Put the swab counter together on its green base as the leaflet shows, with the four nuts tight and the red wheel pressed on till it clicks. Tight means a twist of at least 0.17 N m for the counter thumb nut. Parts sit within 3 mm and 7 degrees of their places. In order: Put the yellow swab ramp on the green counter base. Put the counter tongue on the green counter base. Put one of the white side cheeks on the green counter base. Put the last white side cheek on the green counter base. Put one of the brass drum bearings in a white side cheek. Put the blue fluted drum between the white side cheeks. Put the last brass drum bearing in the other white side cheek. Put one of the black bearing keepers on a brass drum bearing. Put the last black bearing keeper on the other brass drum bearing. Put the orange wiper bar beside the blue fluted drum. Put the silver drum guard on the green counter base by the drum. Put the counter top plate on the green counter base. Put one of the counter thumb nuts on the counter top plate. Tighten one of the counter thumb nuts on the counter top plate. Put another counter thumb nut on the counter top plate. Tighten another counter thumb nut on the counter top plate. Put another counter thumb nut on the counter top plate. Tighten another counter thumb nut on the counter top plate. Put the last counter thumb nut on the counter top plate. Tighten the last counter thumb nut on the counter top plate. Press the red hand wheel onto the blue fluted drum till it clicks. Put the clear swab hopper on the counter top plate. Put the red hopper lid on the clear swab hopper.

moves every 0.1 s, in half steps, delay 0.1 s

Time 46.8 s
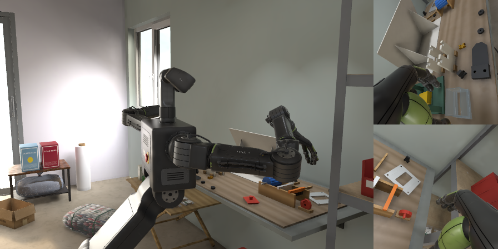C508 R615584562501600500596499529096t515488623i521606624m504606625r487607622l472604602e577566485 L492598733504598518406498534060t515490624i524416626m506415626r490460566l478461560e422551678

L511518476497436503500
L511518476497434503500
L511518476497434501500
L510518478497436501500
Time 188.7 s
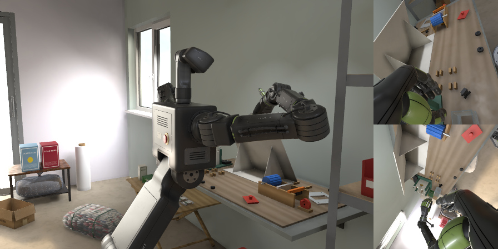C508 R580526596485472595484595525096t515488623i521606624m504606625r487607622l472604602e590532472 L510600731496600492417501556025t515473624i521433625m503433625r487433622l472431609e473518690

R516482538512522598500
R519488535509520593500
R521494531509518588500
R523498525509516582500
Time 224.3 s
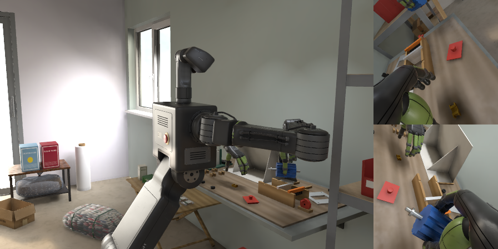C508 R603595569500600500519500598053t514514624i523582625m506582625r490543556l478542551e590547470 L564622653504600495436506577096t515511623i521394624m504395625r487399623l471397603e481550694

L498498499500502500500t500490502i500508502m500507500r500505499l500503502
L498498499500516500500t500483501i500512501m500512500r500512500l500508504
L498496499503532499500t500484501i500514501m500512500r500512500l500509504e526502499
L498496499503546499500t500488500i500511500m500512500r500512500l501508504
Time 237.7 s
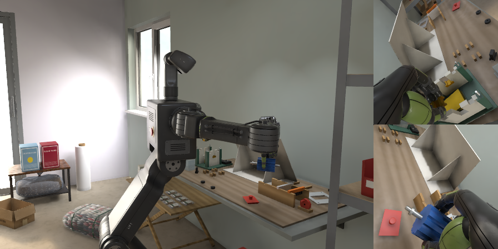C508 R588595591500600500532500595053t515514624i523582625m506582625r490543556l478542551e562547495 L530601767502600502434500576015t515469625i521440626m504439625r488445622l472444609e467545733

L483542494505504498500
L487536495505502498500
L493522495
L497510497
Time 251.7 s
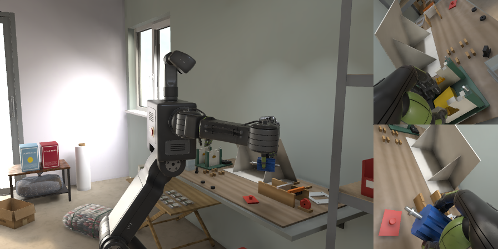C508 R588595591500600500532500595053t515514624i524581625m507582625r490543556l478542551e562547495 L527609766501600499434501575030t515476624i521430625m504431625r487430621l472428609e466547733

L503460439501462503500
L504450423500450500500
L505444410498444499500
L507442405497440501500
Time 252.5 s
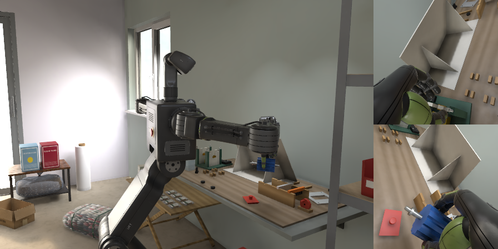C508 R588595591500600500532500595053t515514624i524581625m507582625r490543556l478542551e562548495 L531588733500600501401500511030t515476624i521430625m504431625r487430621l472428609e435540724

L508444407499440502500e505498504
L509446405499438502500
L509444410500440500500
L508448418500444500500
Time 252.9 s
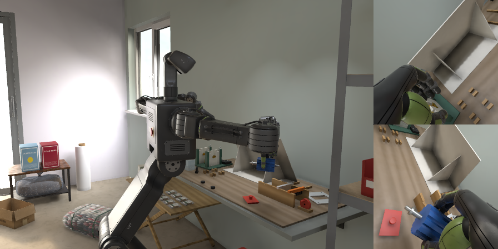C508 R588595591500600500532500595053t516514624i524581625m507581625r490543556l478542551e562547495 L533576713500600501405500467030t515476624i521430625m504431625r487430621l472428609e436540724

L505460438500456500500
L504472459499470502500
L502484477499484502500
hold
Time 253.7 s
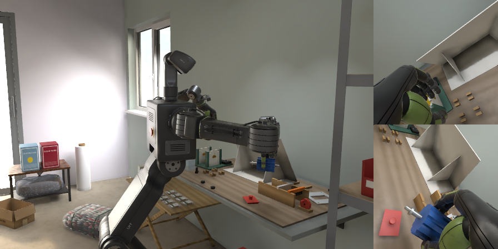C508 R588595591500600500532500595053t516514624i524581625m507581625r490543556l478542551e562547495 L535568700500600501419501441030t515476624i521430625m504431625r487430621l472428609e458542732

hold
L499500497
hold
Rt503543486
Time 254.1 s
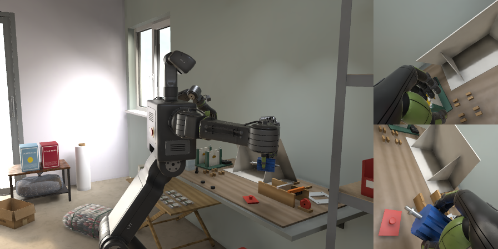C508 R588595591500600500532500595053t516514624i524581625m507581625r490543556l478542551e562547495 L535568700500600500419500442030t515476624i521430625m504431625r487430621l472428609e458542732

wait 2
B499500502
B497502512
B493504527
B488506543
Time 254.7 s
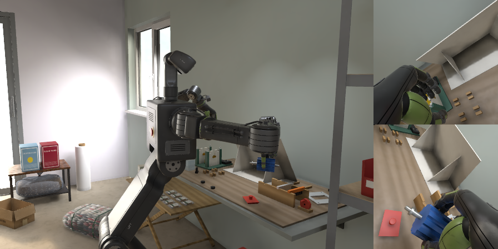C508 R588595592500600500531500595053t516514624i524581625m507581625r490543556l478542551e563547496 L534568701500600501420500441030t515476624i521430625m504431625r487430621l472428609e456542732

B484508555
B481510564
B479510570
B479510571
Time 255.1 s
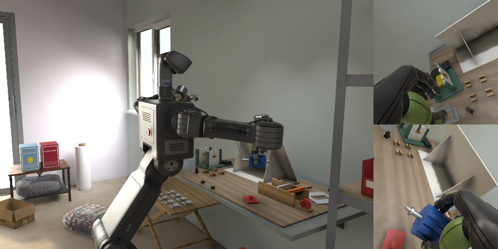C508 R580595610500600500516500599053t516514624i524581625m507581625r490543556l478542551e570547512 L510568709500600501430500429030t515476624i521430625m504431625r487430621l472428609e428542728

B480509569
B483508561
B486507551
B489506538
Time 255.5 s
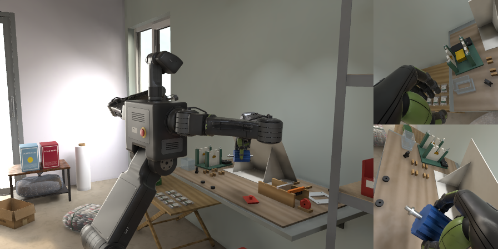C508 R566595632500600500496500600053t516514624i524581625m507581625r490543556l478542551e577547533 L477568715500600500445500416030t515476624i521430625m504431625r487430621l472428609e394542716

B493504523
B497502510
B498503512
B496506525
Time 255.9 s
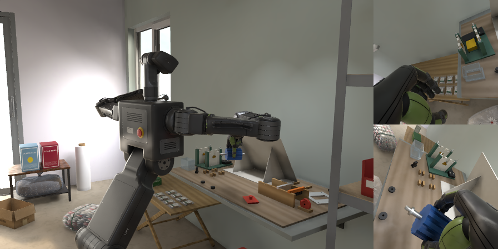C508 R559595640500600500488500599053t516514624i524581625m507581625r490543556l478542551e578547542 L464568715500600500452500412030t515476624i521430625m504431625r487430621l472428609e381542710

B493510542
B490514554
B487517564
B486518570
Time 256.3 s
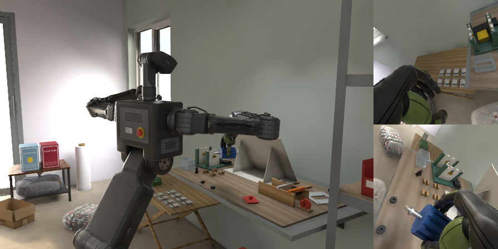C508 R551595651500600500477500597053t516514624i524581625m507581625r490543556l478542551e579547556 L448568716499600500462500407030t515476624i521430625m504431625r487430621l472428609e365542702

B486518572
B487517569
B488516564
B490514554
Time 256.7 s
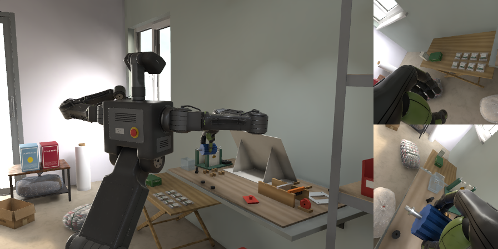C508 R527595671500600500457500591053t516514624i524581625m507581625r490543556l478542551e575547584 L413568713500600500482500402030t515476624i521430625m504431625r487430621l472428609e336542681

B492511542
B495507527
B498503512
B499503510
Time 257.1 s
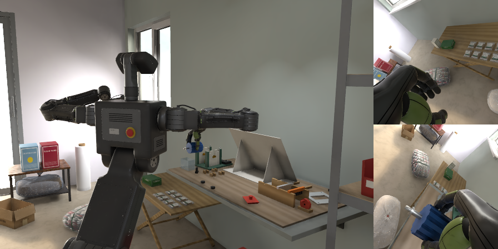C508 R511595681500600500446500584053t516514624i524581625m507581625r490543556l478542551e570547601 L392569707500600500495500400030t515476624i521430625m504431625r487430621l472428609e320542666

Rt502543486m499478494 B499506521
B498511537
B497516551
B496520562
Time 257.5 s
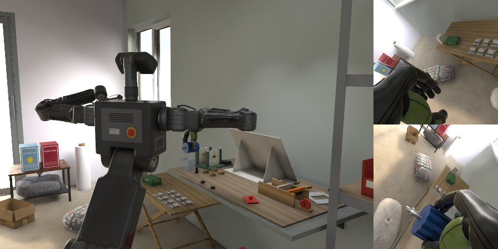C508 R505595685499600500441499581053t515514624i524581625m507582625r490543556l478542551e567547609 L385568704499600500502500400030t515476624i521430625m504431625r487430621l472428609e314542659

B496521569
B495522571
B495521571
B496520566
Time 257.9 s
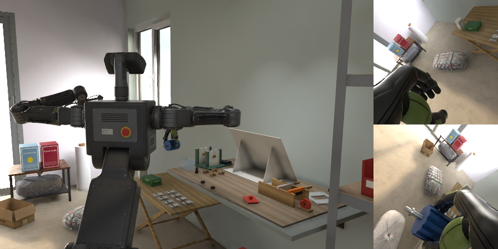C508 R476595698500600500426500567053t514514624i524581625m507582625r490543556l478542551e554547636 L355569693500600500521500402030t515476624i521430625m504431625r487430621l472428609e295542635

B497517556
L503498499 B497513544
B498509530
Rt505543486i497478496 B499504515
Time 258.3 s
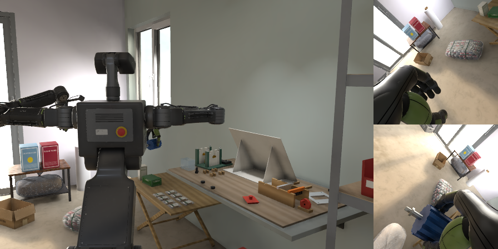C508 R451595704500600500416500554053t514514624i524581625m507582625r490543556l478542551e538547656 L332569679500600500538500407030t515476624i521430625m504431625r487430621l472428609e284542611

hold
hold
hold
hold
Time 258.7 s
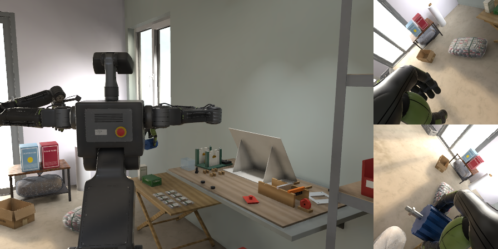C508 R448595705500600500414500552053t515514624i523582625m506582625r490543556l478542551e536547659 L330568676500600500540500408030t515476624i521430625m504431625r487430621l472428609e283542608

hold
hold
hold
hold
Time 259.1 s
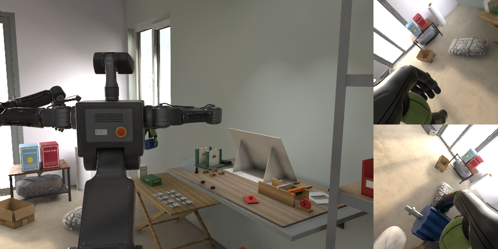C508 R448595705500600500414500552053t515514624i523582625m506582625r490543556l478542551e536547659 L330568676500600500540500408030t515476624i521430625m504431625r487430621l472428609e283542607

R518492509500510500500
R537486522500522500500
R561480537502536501500
R579476547502548501500
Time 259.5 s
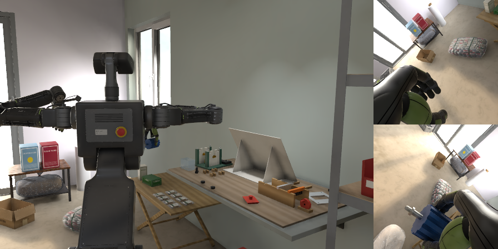C508 R451594707500600500419500558053t515514624i523582625m506582625r490543556l478542551e537547657 L330568676500600500540500408030t515476624i521430625m504431625r487430621l472428609e283542607

R592476557502556501500
R595478560502558501500
R597484561502560501500
R597490561502560501500
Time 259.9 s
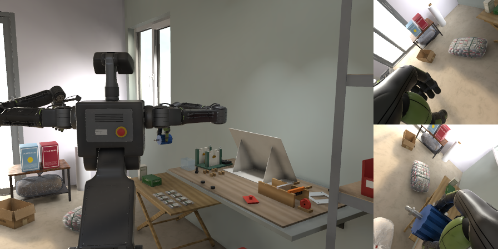C508 R470590719499600501447498585053t515514624i523582625m506582625r490543556l478542551e542546650 L330568676500600500540500408030t515476624i521430625m504431625r487430621l472428609e283542607

R597494561503560499500
R599494561503560499500e499496504
R597498561503558499500e496490511
R597500562503558499500e490496516
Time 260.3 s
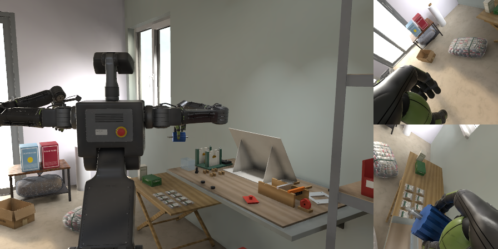C508 R491589732500600503489497599053t515514624i523582625m506582625r490543556l478542551e543545648 L330568676500600500540500408030t515476624i521430625m504431625r487430621l472428609e283542607

R595506562503560499500e487502525
R593516559501560498500
R590526558501560498500
R586534556503558499500
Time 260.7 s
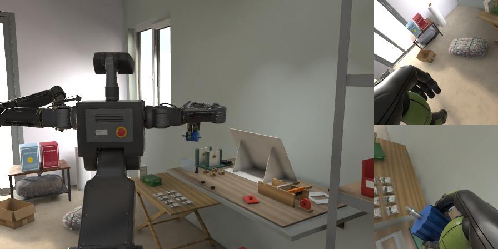C508 R512591745501600503533496594053t515514624i523582625m506582625r490543556l478542551e540545653 L330568676499600500540500408030t515476624i521430625m504431625r487430621l472428609e283542607

R579540552503556499500
R569540544501550496500
R550530533501536496500
R531518520501522498500
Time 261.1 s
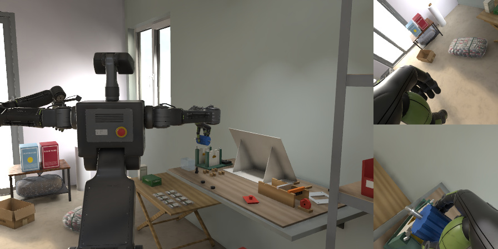C508 R530599757503600503568495573053t515514624i523582625m506582625r490543556l478542551e533549663 L330568676499600500540500408030t515476624i521430625m504431625r487430621l472428609e283542607

R512506509501510498500
R502500501501504498500
hold
hold
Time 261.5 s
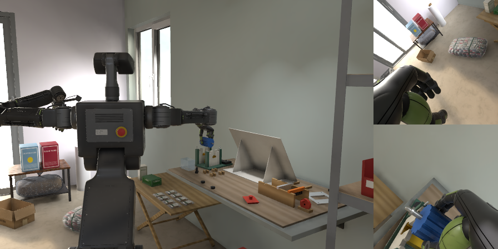C508 R534602760505600503575494566053t515514624i523582625m506582625r490543556l478542551e530550667 L330568676499600500540500408030t515476624i521430625m504431625r487430621l472428609e283542607

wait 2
R496494499
R494494498
hold
Rt503543486i499478496
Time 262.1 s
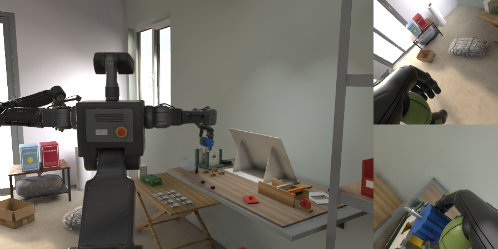C508 R534602760505600503575494566053t515514624i523582625m506582625r490543556l478542551e530550667 L330568676499600500540500408030t515476624i521430625m504431625r487430621l472428609e283542607

hold
hold
R511504487
R520514480498502499500
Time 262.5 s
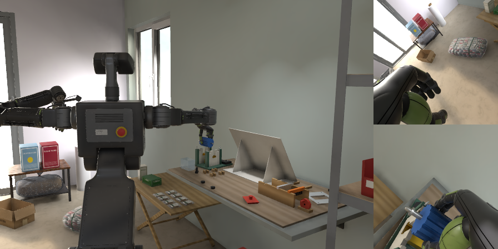C508 R534602760505600503575494566053t515514624i524581625m506582625r490543556l478542551e530550667 L330568676499600500540500408030t515476624i521430625m504431625r487430621l472428609e283542607

R518528481e508506490
R505536491e500506500
R501536496
R499528497
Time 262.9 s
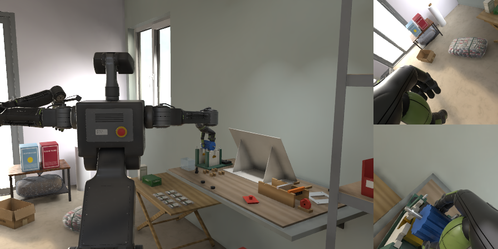C508 R537608757505600502576495565053t514514624i524581625m506582625r490543556l478542551e531551665 L330568676499600500540500408030t515476624i521430625m504431625r487430621l472428609e283542607

R499514497
R501502498500500500500
hold
hold
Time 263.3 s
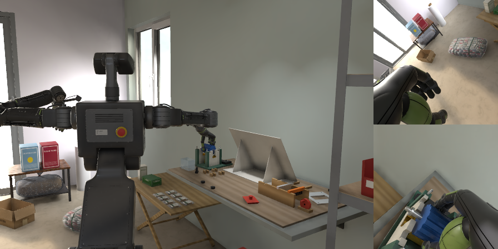C508 R537613757505600502576495565053t514514624i524581625m506582625r490543556l478542551e531553665 L330568676499600500540500408030t515476624i521430625m504431625r487430621l472428609e283542607

hold
R499500497500502500500
R498504499498504499500
R498508499498504499500
R499508497
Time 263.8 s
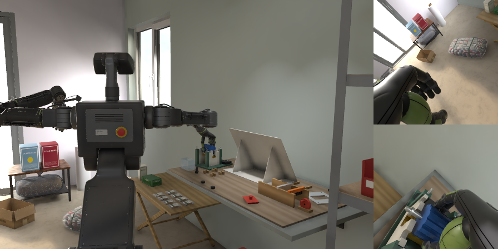C508 R537613757505600501577495564053t514514624i524581625m506582625r490543556l478542551e530553666 L330568676499600500540500408030t515476624i521430625m504431625r487430621l472428609e283542607

R501506496501502498500
R501506498
R499506497
hold
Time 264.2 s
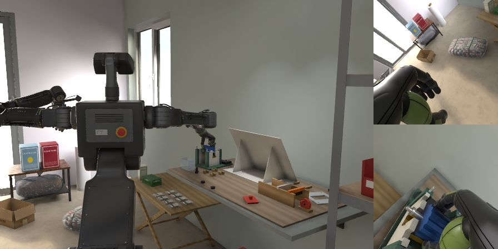C508 R537615757506600501577495563053t514514624i524581625m507582625r490543556l478542551e530554666 L330568676500600500540500408030t515476624i521430625m504431625r487430621l472428609e283542607

Rt506542486m499477493
hold
hold
hold
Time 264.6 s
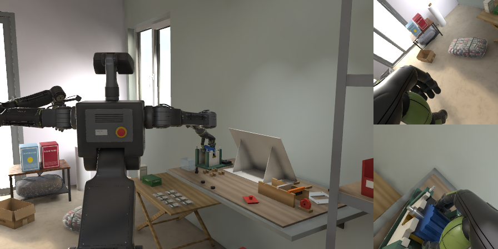C508 R537616757506600502578495563053t514514624i524581625m506582626r490543556l478542551e530554666 L330568676500600500540500408030t515476624i521430625m504431625r487430621l472428609e283542607

hold
R498496499
R498490499
R498486499
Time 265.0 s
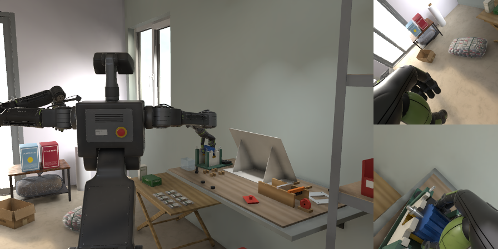C508 R537615757506600502577495563053t515514624i524581625m506582625r490543556l478542551e530554666 L330568676500600500540500408030t515476624i521430625m504431625r487430621l472428609e283542607

R501484498
R501482498
R501482498
hold
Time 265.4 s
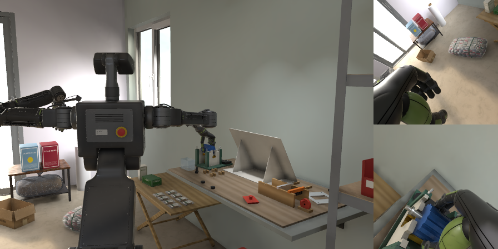C508 R537613757506600501577495563053t516514624i524581625m506581625r490543556l478542551e530553666 L330568676499600500540500408030t515476624i521430625m504431625r487430621l472428609e283542607

hold
R499496497
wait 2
R501500496498498499500
R501504496496496499500
